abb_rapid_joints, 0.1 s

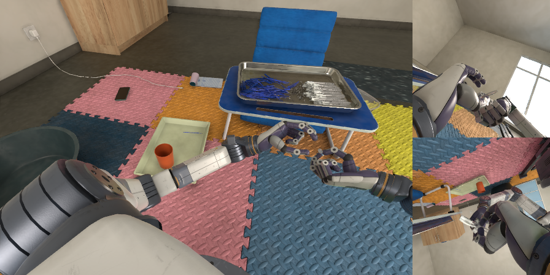R joints 40 20 -38 85 -75 63 -14, 581 54 321, 44 88 21, -63 46 -63, 0, tips 17 36 106, 20 54 108, 6 45 62, -10 43 56, -22 42 51. L joints 17 26 -23 90 -22 42 127, 552 84 351, 0 -99 15, -79 -9 -61, 30, tips 15 -24 124, 24 -69 125, 6 -69 125, -10 -40 66, -21 -39 59. Torso joints 23. Base. Head 42 46. Camera 110 54 735, 51 47 -72, 67 -74 0
T_ROB_R: MoveAbsJ [39.7,20.0,-38.0,85.2,-74.6,63.1,-14.4], vmax, fine, tool0;
T_ROB_R: g_MoveTo 0.0;
T_ROB_R: Set_thumb [17.5,36.0,105.8];
T_ROB_R: Set_index [19.7,53.9,108.0];
T_ROB_R: Set_middle [6.4,45.4,62.3];
T_ROB_R: Set_ring [-10.1,43.1,55.8];
T_ROB_R: Set_little [-22.1,42.2,50.9];
T_ROB_L: MoveAbsJ [16.7,26.2,-22.9,89.9,-21.8,41.8,126.7], vmax, fine, tool0;
T_ROB_L: g_MoveTo 30.1;
T_ROB_L: Set_thumb [15.2,-24.0,124.1];
T_ROB_L: Set_index [23.9,-69.1,125.1];
T_ROB_L: Set_middle [6.4,-69.3,125.0];
T_ROB_L: Set_ring [-9.8,-40.4,65.9];
T_ROB_L: Set_little [-21.3,-38.8,59.3];
Set_torso [22.6];
Set_base [0.0,0.0,0.0];
Set_head [42.2,46.0];

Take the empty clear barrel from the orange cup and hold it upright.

T_ROB_R: Set_thumb [18.8,47.7,99.2];
T_ROB_R: Set_index [20.9,43.6,101.7];
T_ROB_R: Set_middle [6.4,44.5,62.9];
T_ROB_R: Set_ring [-10.2,43.4,55.6];
T_ROB_R: Set_little [-21.7,42.1,50.8];
T_ROB_L: MoveAbsJ [16.3,28.5,-21.2,88.3,-20.2,45.1,127.4], vmax, fine, tool0;
T_ROB_L: g_MoveTo 29.9;
T_ROB_L: Set_thumb [15.2,-24.4,124.0];
T_ROB_L: Set_index [23.9,-70.0,125.2];
T_ROB_L: Set_middle [6.4,-70.1,125.0];
T_ROB_L: Set_ring [-9.8,-39.9,65.9];
T_ROB_L: Set_little [-21.1,-39.4,59.6];
Set_base [0.1,-0.1,0.0];
